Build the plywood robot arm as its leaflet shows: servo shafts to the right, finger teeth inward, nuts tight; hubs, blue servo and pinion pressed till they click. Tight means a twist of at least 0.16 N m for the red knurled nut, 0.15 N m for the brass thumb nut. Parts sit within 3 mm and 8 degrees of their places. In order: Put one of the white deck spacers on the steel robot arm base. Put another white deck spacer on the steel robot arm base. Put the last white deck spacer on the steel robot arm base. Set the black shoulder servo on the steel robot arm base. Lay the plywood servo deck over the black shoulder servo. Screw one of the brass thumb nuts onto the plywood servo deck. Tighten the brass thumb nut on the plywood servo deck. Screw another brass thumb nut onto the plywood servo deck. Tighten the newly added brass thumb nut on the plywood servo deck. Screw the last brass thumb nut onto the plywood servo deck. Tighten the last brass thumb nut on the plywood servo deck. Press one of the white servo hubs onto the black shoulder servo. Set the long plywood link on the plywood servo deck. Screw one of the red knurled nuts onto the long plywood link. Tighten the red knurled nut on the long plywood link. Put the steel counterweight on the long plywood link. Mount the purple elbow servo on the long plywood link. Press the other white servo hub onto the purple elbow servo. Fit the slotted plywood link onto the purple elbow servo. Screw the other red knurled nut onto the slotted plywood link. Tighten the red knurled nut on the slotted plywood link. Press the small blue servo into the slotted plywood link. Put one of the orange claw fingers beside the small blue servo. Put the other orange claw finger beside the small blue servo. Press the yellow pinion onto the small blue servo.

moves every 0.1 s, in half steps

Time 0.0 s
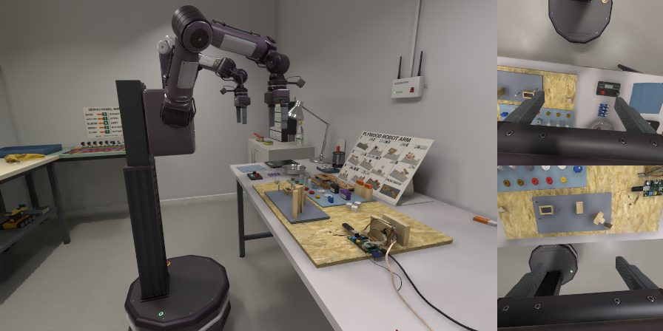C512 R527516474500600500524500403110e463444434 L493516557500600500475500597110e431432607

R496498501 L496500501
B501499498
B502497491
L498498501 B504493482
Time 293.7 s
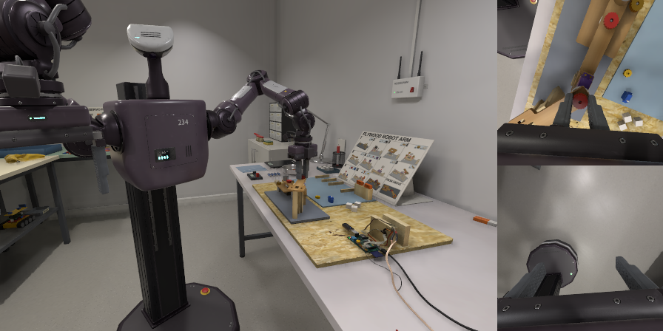C512 R431528330500600500426500433110e366456368 L552566477500600500591500541023e513471536

L498498501500608500500
L498498501500608500500
L498498501500606500500
L499498503500606500500e491476482
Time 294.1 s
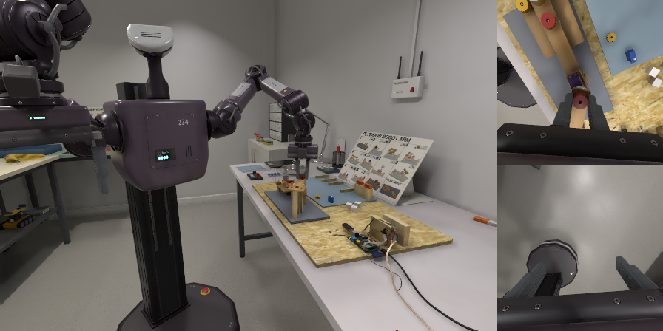C512 R431528330500600500426500433110e366456368 L552566477500600500592500462023e512466533

L497498503499608498500
L496498501499608498500e499496496
L498498501500606500500
L501500502500608500500e504496492
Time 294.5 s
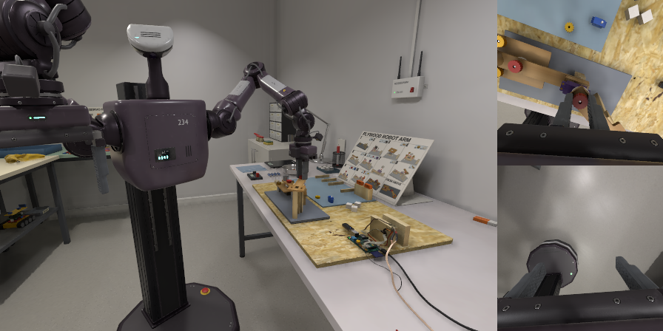C512 R431528330500600500426500433110e366456368 L552566477500600500535500406023e510463531

L499498503500608500500e504504501
L498498501500606500500
L498498501500608500500e503500497
L498498501499608498500e504504501
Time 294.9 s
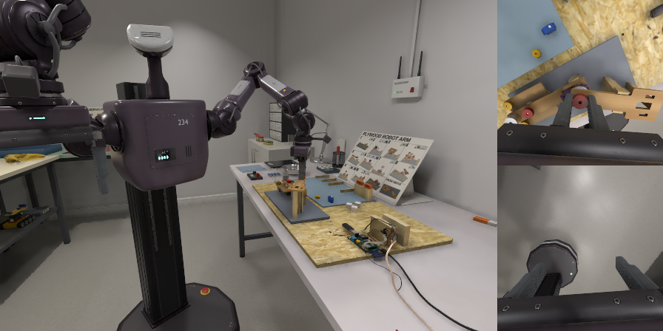C512 R431528330500600500426500433110e366456368 L552566477500600500455500410023e510463531

L498498501499608498500e504502499
L498498501500608500500e507506502
L498498501500608500500
L498498501500606500500e501500497
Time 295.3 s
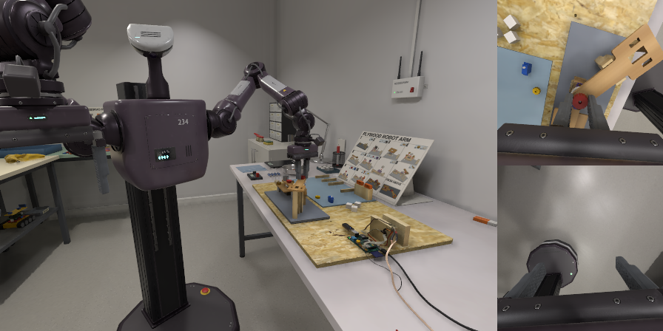C512 R431528330500600500426500433110e366456368 L552566477500600500404500471023e510463531

L498498501500606500500e504504501
L498498501500608500500
L499498503500608500500e504502499
L498498501500608500500
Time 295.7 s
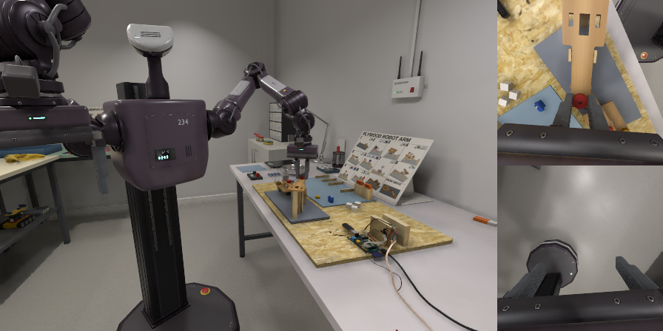C512 R431528330500600500426500433110e366456368 L552566477500600500414500550023e510463531

L498500501500600500510
L498498501500562500508
hold
hold
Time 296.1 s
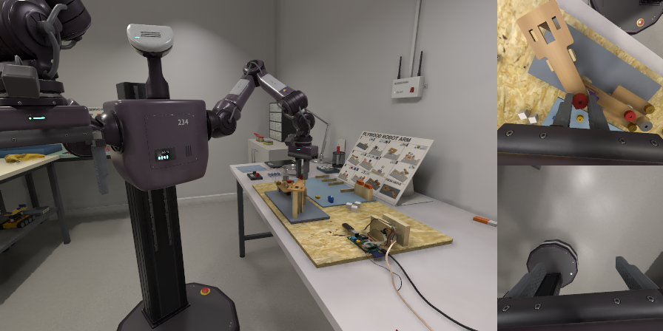C512 R431528330500600500426500433110e366456368 L552566477500600500438500579028e510461530

hold
hold
L498500501500492500500
L499500503499456498500
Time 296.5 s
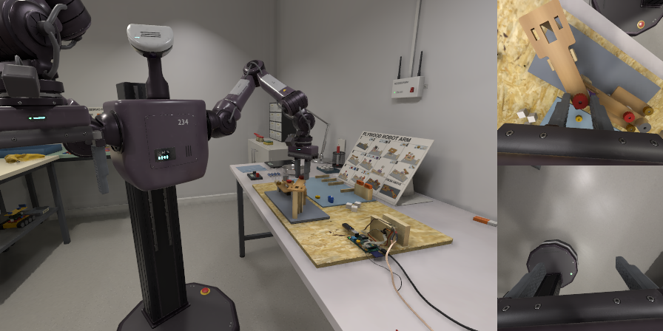C512 R431528330500600500426500433110e366456368 L552566477500600500433500574031e510462530

L499498503499414498500
L498498501500396500500
L498498501500394500500
L498500501500394500500
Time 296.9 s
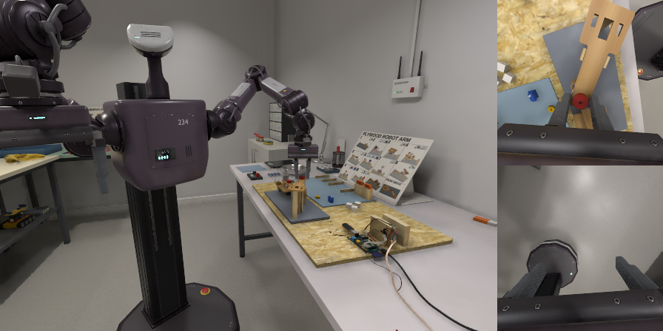C512 R431528330500600500426500433110e366456368 L552566477500600500400500506031e512466533

L498500501500392500500
L498498501500392500500
L499498503500392500500
L499500503500392500500
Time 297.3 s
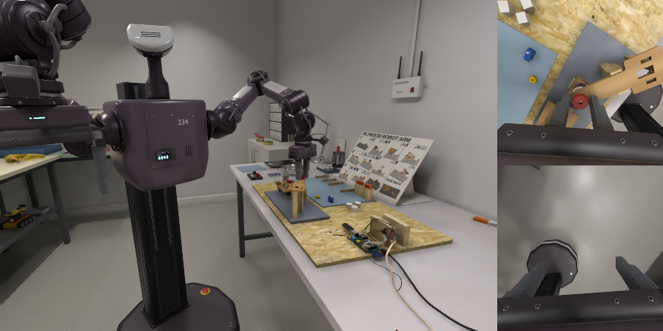C512 R431528330500600500426500433110e366456368 L552566477500600500428500431031e514471536

L496500501500392500500
L498498501499394498500e501498497
L498498501499394498500
L496498501500392500500e506508500
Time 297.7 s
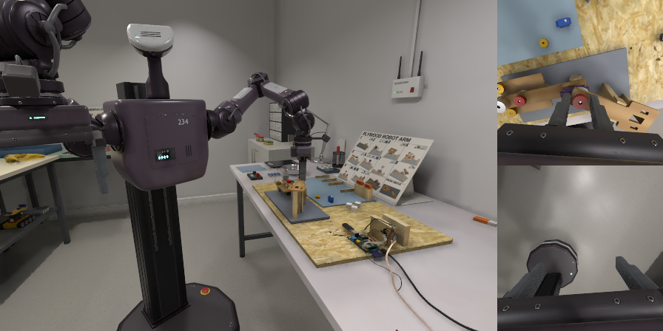C512 R431528330500600500426500433110e366456368 L551566477500600500501500400031e514473537

L498498501500392500500e502496493
L499500503500392500500e501494491
L496500501500392500500
L498498501500394500500e502496495
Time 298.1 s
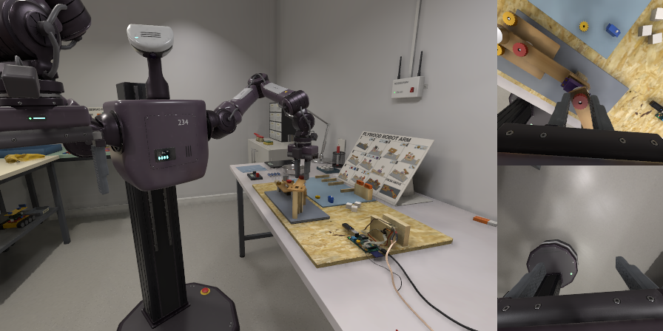C512 R431528330500600500426500433110e366456368 L551567477500600500574500433031e515474538

L499498503500394500500e500492494
L498498501500392500500
L497498499500392500500e504502501
L499498503500392500500e500492494
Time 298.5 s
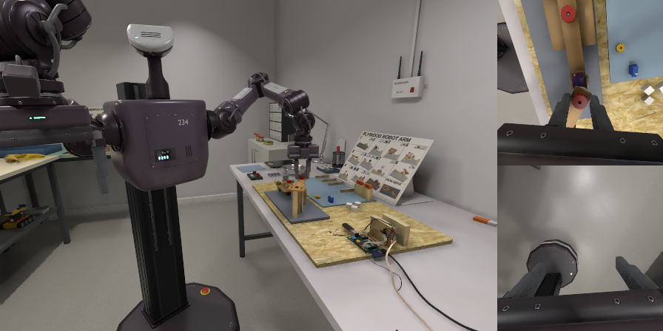C512 R431528330500600500426500433110e366456368 L552566477500600500600500508031e515473537

L499498503500394500500
L498498501500394500500e502500499
L498500501499392498500e500492494
L498500501500392500500
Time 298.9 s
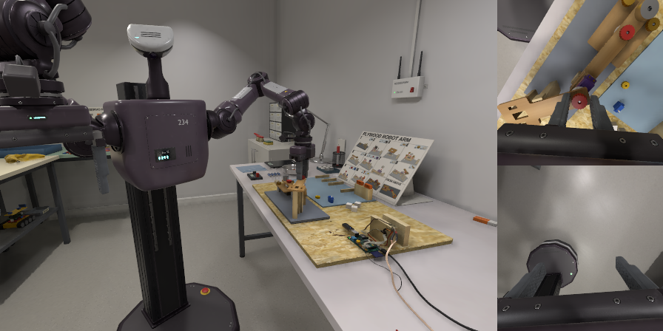C512 R431528330500600500426500433110e366456368 L552566477500600500562499578031e514472537

L498498501500400500500
L498498501500438500500
hold
hold
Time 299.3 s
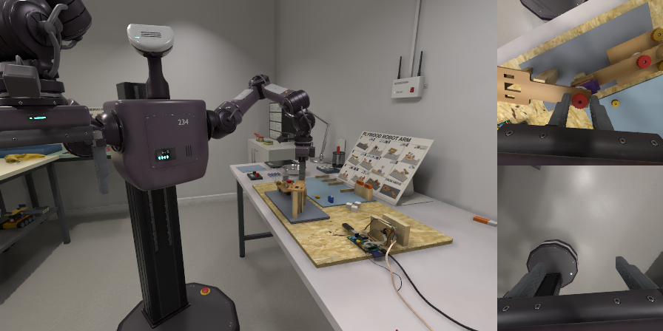C512 R431528330500600500426500433110e366456368 L552566477500600500529500596031e515475538

L498498501500500500469
hold
hold
hold
hold
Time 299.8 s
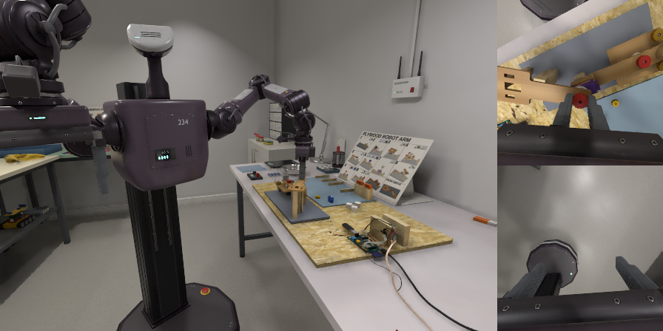C512 R431528330500600500426500433110e366456368 L552566477500600500529500596023e516475538

hold
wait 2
L496500501500546500500e495486493
L496500501500592500500
L496500501500606500500
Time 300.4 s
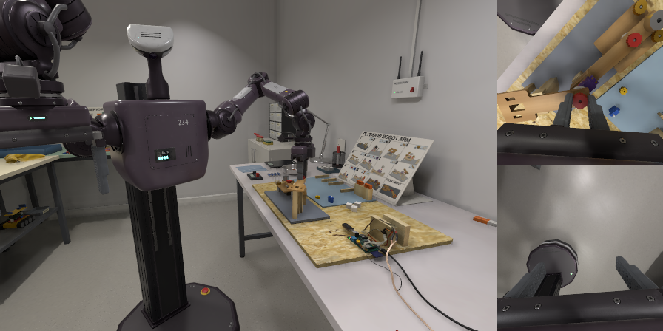C512 R431528330500600500426500433110e366456369 L552566477500600500567500574023e514473537

L499500503500606500500
L499500503500606500500e493476486
L499500503500606500500
L499500503500606500500
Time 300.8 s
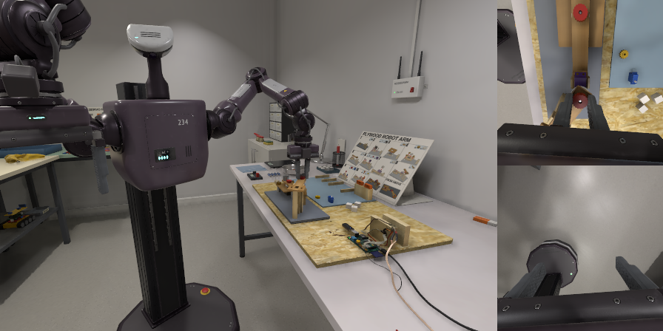C512 R431528330500600500426500433110e366456368 L552566477500600500600500503023e512468534

L499500503500608500500
L499500503500608500500
L499500503502606499500e493474479
L499500503501606497500e499492492
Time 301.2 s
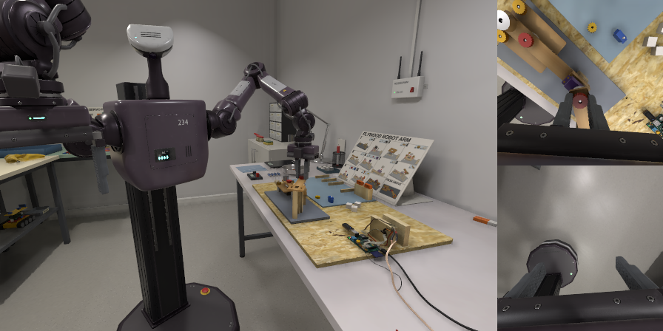C512 R431528330500600500426500433110e366456368 L552566477500600500570500429023e511463531

L499500503499606498500
L499498503500608500500e502496495
L498498501500608500500e506504500
L498500501500608500500
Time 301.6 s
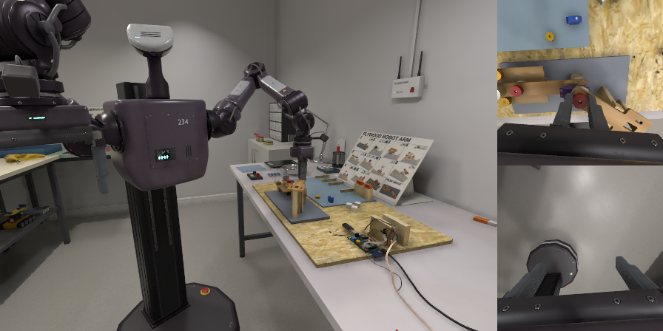C512 R431528330500600500426500433110e366456368 L552566477500600500497500400023e510464532

L498500501500608500500e503502497
L498500501500608500500e504506501
L498500501500608500500
L498500501500608500500e506502500
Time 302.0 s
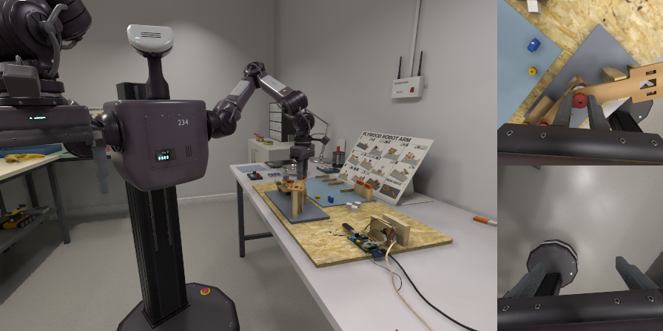C512 R431528330500600500426500433110e366456369 L552566477500600500426500433023e510463531

L498498501500610500500
L498498501500610500500e502496495
L498498501500608500500e505506502
L497498499500608500500
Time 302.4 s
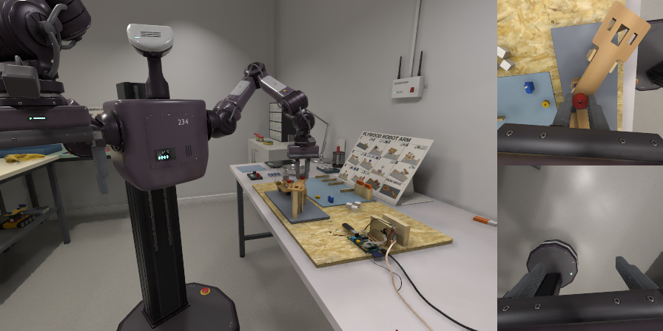C512 R431528330500600500426500433110e366456368 L552566477500600500400500509023e511464531

L497500499500600500500e501498496
L496500501500562500500
L496498501500524500500
hold
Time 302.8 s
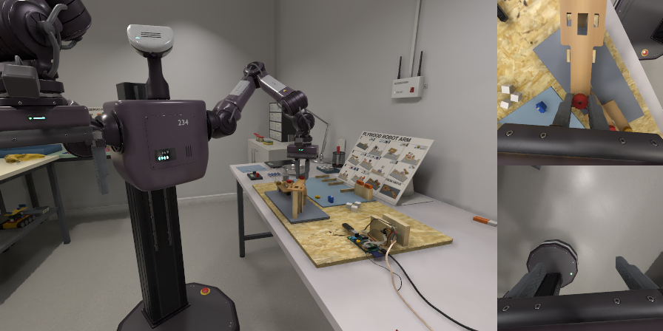C512 R431528330500600500426500433110e366456369 L552567477500600500411500545023e510463531

hold
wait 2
L498498501500520500500
L498498501500536500500
L498498501500526500500
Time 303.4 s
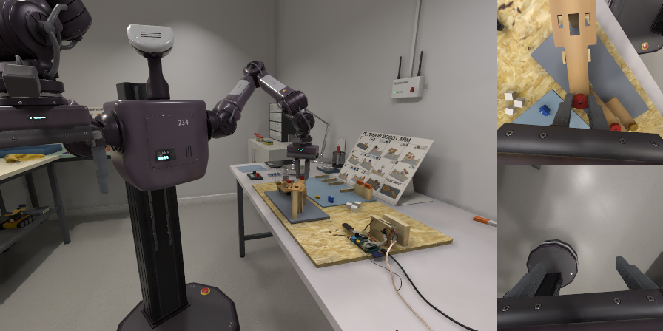C512 R431528330500600500426500433110e366456369 L552567477500600500418500557023e510462530

L499498503500510500500
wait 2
L498498501
hold
L498498501500500500510
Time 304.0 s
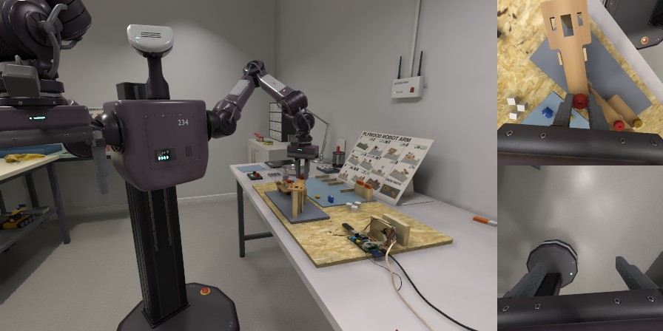C512 R431528330500600500426500433110e366456369 L552567477500600500420500560023e510462530

hold
hold
hold
L498488501e503506508
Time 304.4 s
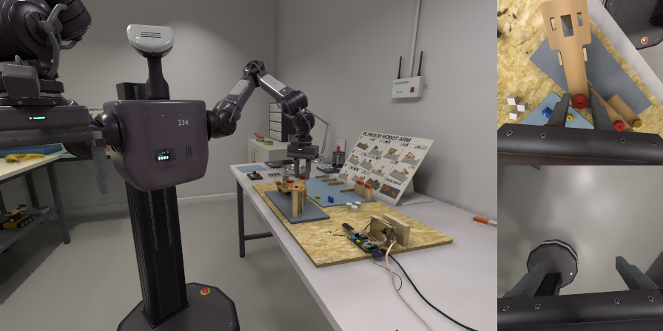C512 R431528330500600500426500433110e366456369 L552566477500600500420500560033e510462530

L498468501500498500500e498512518
L503460503500476500491e497512516
L515466505500440500500
L524480506500416500500
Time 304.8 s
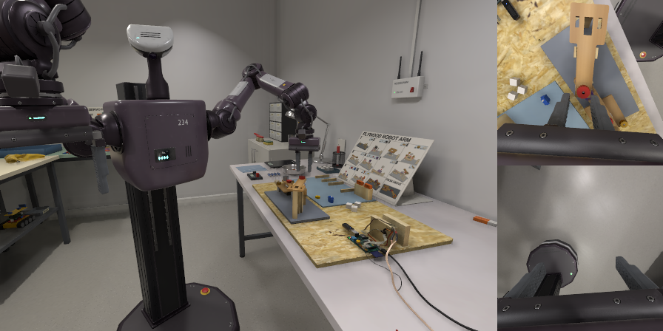C512 R431528330500600500426500433110e366456369 L554559477500600500406500533025e509464533

L524494508500406500500
L524500508500404500500
L526500508499404498500
L526502508499406498500e518510496
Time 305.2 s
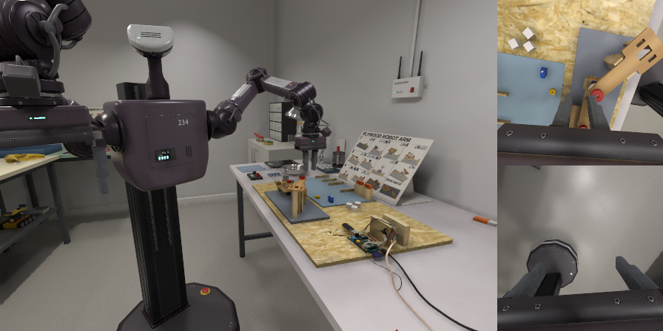C512 R431528330500600500426500433110e366456369 L560559479500600500407500462024e513468534

L524506508500404500500e514498486
L524508508500404500500e517506489
L524512508500404500500e522518496
L526516508500404500500e517508489
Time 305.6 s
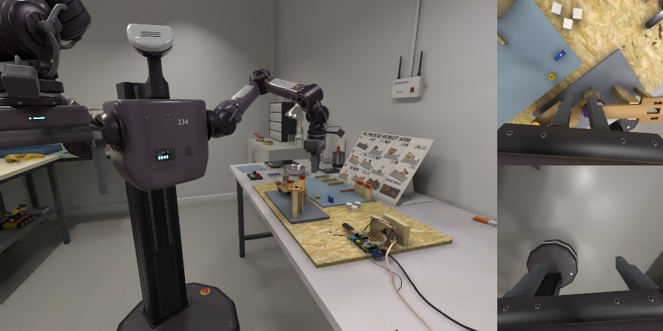C512 R431528330500600500426500433110e366456368 L566562480499600500457499410024e516470533

L524520508502404499500e519508489
L524518508501404497500e522522496
L525520506499404498500e522522496
L524522508500404500500e519512489
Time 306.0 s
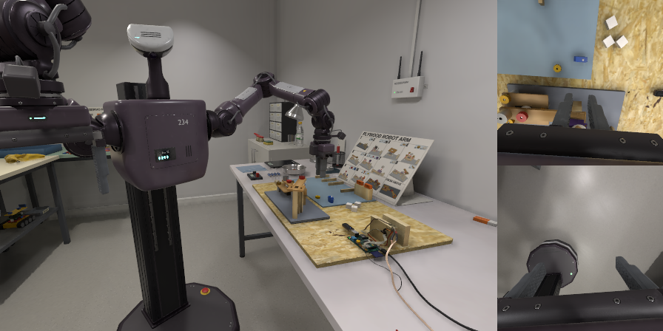C512 R431528330500600500426500433110e366456368 L572566482500600500528500404024e520473532

L524522508500404500500e521518493
L524522508499404498500e523532500
L524524506499404498500e521520493
L524524506500404500500e521516486
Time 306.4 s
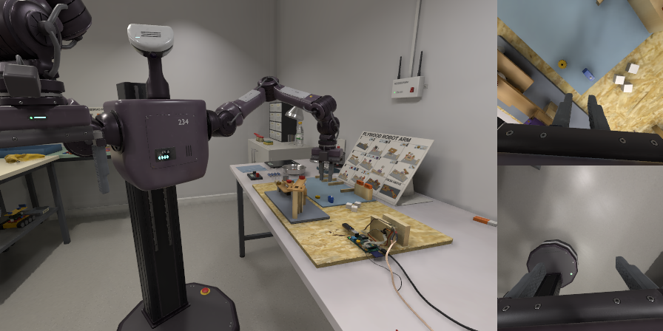C512 R431528330500600500426500433110e366456368 L578572484500600500585500448024e524478531

L524524508500404500500e523528492
L524524508500406500500e521530494
L524524506500410500500e519516487
L517518505501432497500e513510489
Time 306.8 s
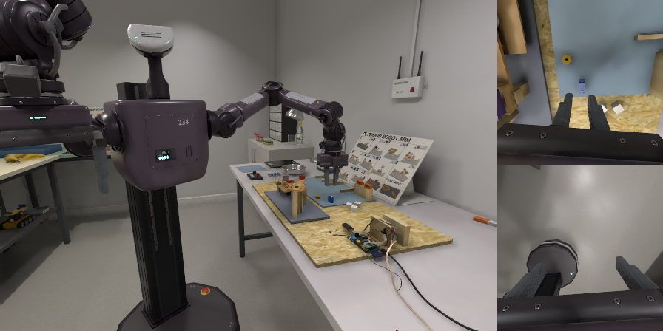C512 R431528330500600500426500433110e366456369 L584578485499600500599501514024e528483529

L505506502501468497500
hold
hold
hold
hold
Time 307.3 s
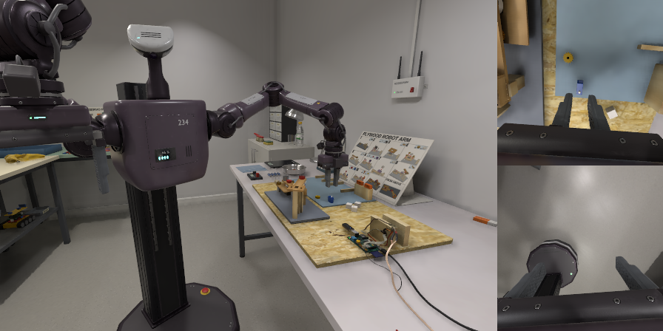C512 R431528330500600500426500433110e366456369 L584578485500600500598500522024e529483529

L498514501
L496530501
L496542501
L496546501
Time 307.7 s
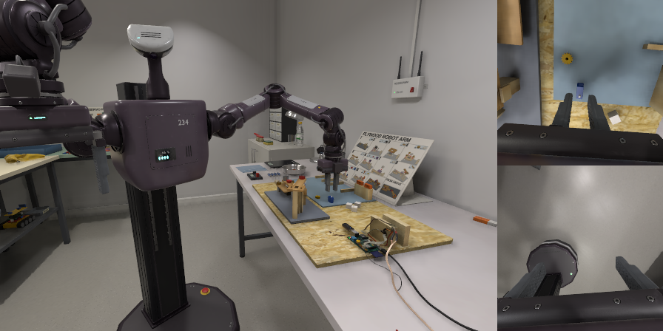C512 R431528330500600500426500433110e366456369 L584584485500600500598500521024e530486529

L498540501
L497528499
L496512501
L496502501
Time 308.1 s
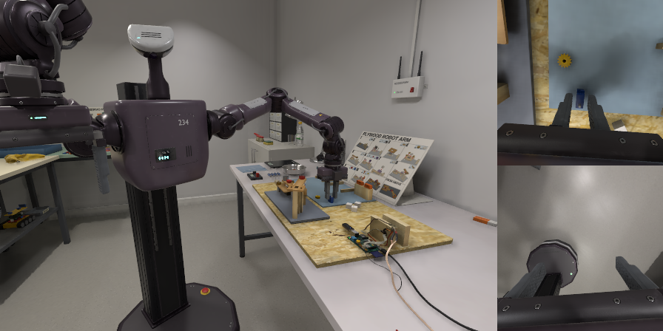C512 R431528330500600500426500433110e366456369 L584591485500600500598500521024e532490529

hold
L496498501500502500476
hold
hold
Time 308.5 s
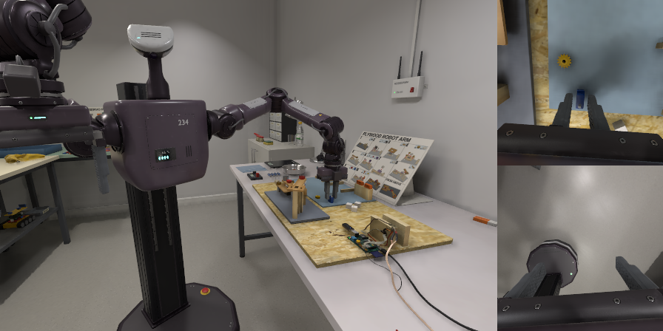C512 R431528330500600500426500433110e366456369 L584591485500600500598500521017e532490529

hold
hold
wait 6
L496496501
hold
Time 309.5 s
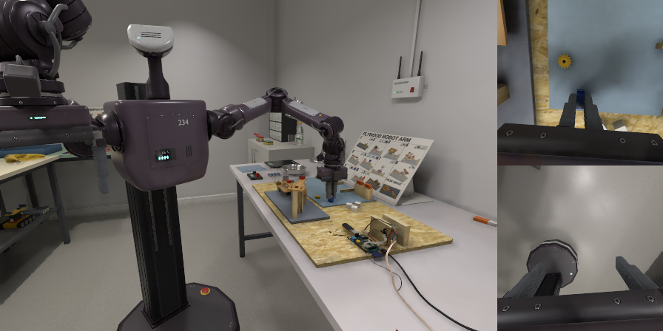C512 R431528330500600500426500433110e366456369 L584591485500600500598500521011e532490529

hold
hold
L495476498
L487454494500504500500
L469436479500512500500
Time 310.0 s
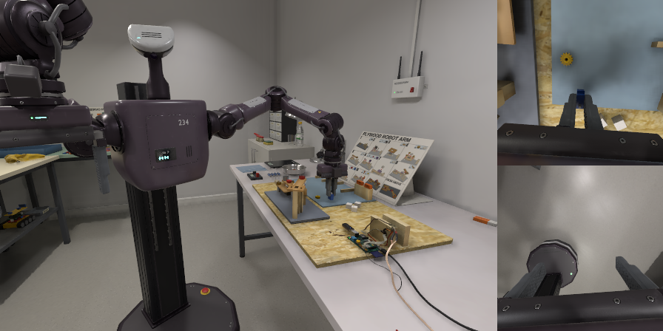C512 R431528330500600500426500433110e366456369 L583586485500600500598500519011e531488530

L449426465500518500500
L438426459500524500500e478456499
L432428454500526500500e475444490
L429432451501528502500e473440484
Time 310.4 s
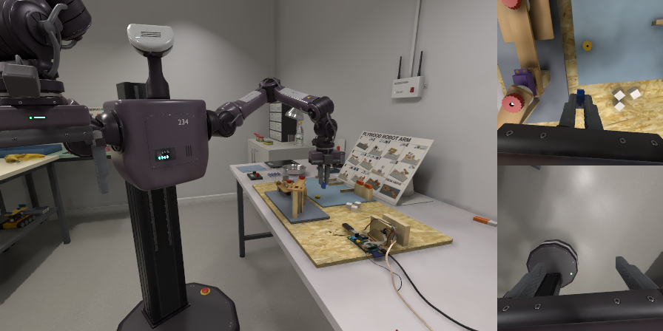C512 R431528330500600500426500433110e366456368 L571571475501600500600499503011e525477530

L429436449499528503500e475452484
L425442446499530503500
L423452445500532500500
L420480444500532500500
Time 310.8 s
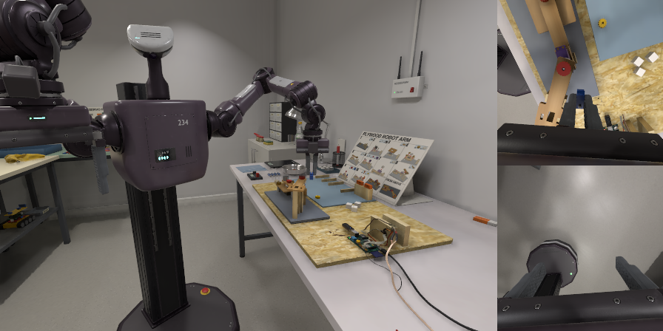C512 R431528330500600500426500433110e366456369 L555558463501600501598499480011e520469527

L422506443499530503500
L437516455499524503500
L458516471498518501500
L477510485
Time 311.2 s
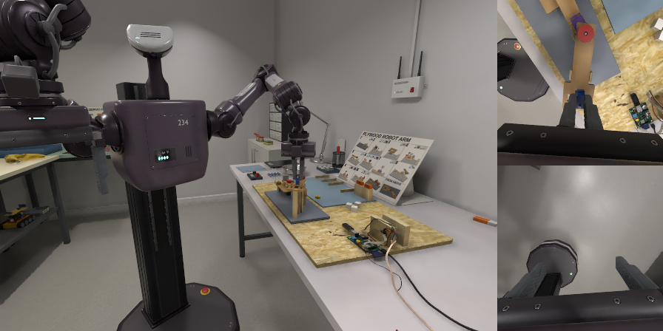C512 R431528330500600500426500433110e366456369 L542561453500600501592500462011e522467522

hold
hold
hold
hold
hold
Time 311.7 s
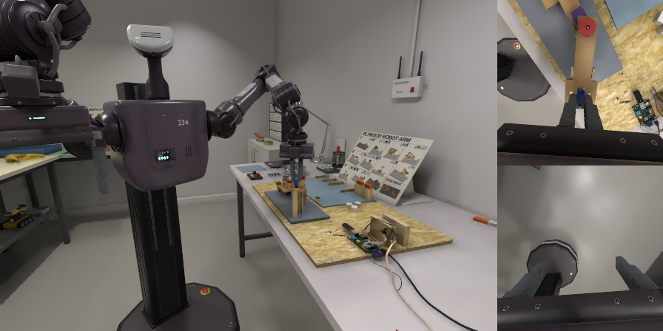C512 R431528330500600500426500433110e366456369 L541561453500600500592500461011e523468522

L501500502
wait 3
L498500501
hold
L500502500
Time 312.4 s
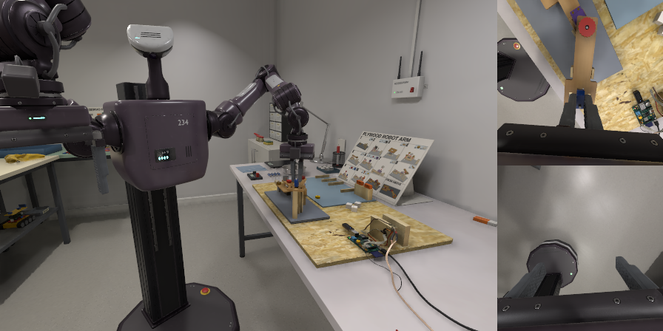C512 R431528330500600500426500433110e366456369 L541562453500600500592500461011e523468522

L501504502
L499504503
hold
L498504501
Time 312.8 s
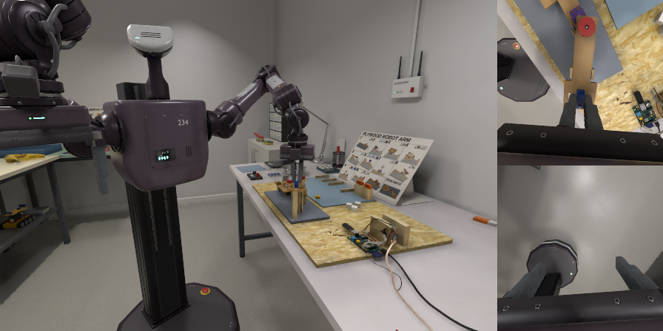C512 R431528330500600500426500433110e366456369 L542562453500600500592500461011e523468522

L498508501
L498510501
L498500501
L501492502
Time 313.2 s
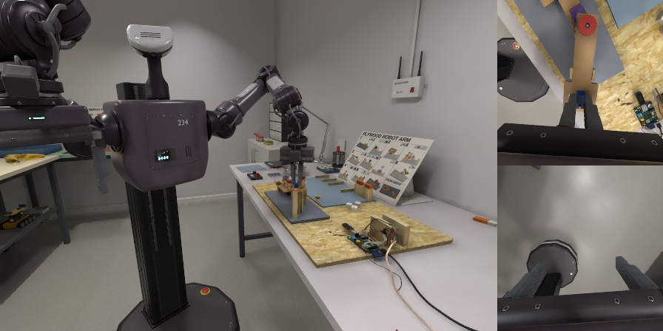C512 R431528330500600500426500433110e366456369 L541564453500600500592500461011e524468521

hold
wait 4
L499500503
hold
hold
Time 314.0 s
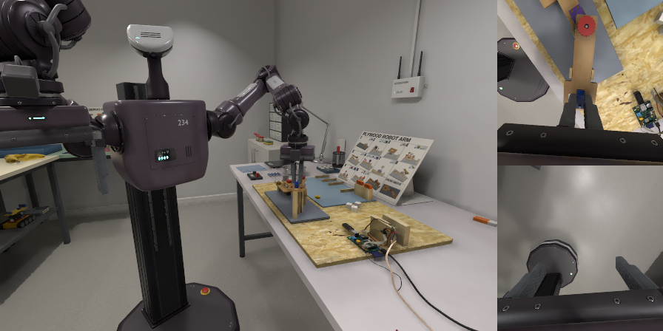C512 R431528330500600500426500433110e366456369 L542563453500600500592500461011e524468522

L498500501
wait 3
L499498503
hold
L498500501
